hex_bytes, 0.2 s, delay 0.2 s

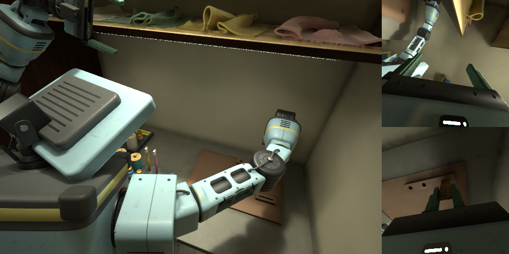R 390 628 683, 1 100 1, 94 0 -35, 27. L -189 87 557, 92 32 -21, 31 -95 -4, 110. Base. Camera 734, 2 57 82, 100 -3 0

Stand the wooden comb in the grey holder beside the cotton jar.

7F47EF6F2800800800D81800800800800800800000800800800
